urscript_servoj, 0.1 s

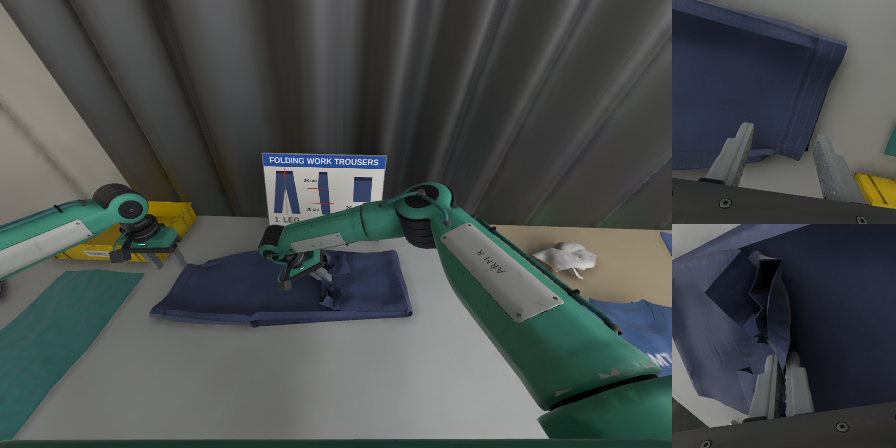R joints 86 -9 -116 71 -93 102 -100, 547 30 35, 2 -61 -79, -2 79 -61, 5. L joints 74 74 -79 106 84 -87 32, 523 454 132, 0 0 -100, -1 100 0, 54. Torso joints 632. Base. Head 0 42. Camera 139 3 630, 74 0 -67, 0 -100 0
servoj([1.5025, -0.1508, -2.0191, 1.2458, -1.6206, 1.7796, -1.7520]) # right
rq_move(244) # right
servoj([1.2974, 1.2954, -1.3767, 1.8567, 1.4745, -1.5199, 0.5644]) # left
rq_move(130) # left
set_torso([0.632])
set_base([0.000, 0.000, 0.0000])
set_head([-0.0012, 0.7330])

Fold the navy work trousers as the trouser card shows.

servoj([1.5033, -0.1533, -2.0180, 1.2430, -1.6188, 1.7822, -1.7534]) # right
rq_move(216) # right
